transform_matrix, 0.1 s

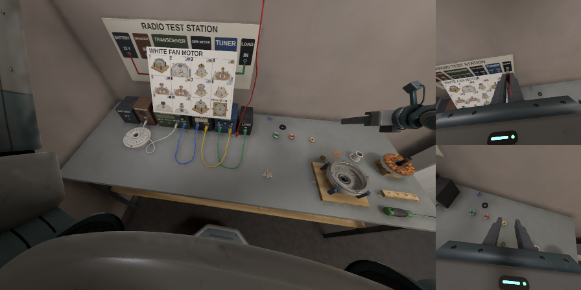R 645 -471 229, 65 12 -75, 18 -98 -1, 37. L 648 -26 599, 82 1 -57, 1 -100 0, 11. Base. Camera 127 8 663, 58 9 -81, 15 -99 0
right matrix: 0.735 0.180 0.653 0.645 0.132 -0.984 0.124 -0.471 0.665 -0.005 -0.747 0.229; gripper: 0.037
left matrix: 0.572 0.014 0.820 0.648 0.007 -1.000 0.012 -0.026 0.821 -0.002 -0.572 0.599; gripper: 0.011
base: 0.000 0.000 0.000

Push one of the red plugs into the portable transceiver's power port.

right matrix: 0.735 0.181 0.653 0.645 0.131 -0.984 0.125 -0.471 0.665 -0.006 -0.747 0.229
left matrix: 0.572 0.014 0.820 0.648 0.006 -1.000 0.013 -0.016 0.821 -0.003 -0.572 0.616; gripper: 0.000
